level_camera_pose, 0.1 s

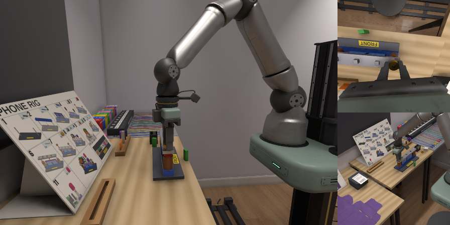R -4 215 555, 0 100 0, 27 0 -96, 27. Base. Camera 1129, 0 20 98, 100 1 0
R499554389500600500527500404027 B500500500

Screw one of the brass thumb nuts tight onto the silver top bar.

R499554389500600500517500401000
